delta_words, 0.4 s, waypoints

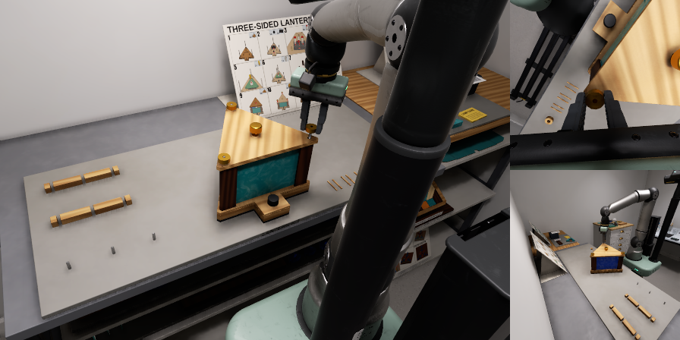R 153 454 722, 1 100 0, -93 1 36, 24. Base. Camera 660, 4 63 77, 100 -6 0

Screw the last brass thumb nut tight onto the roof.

R down 6 close 10 B500500500
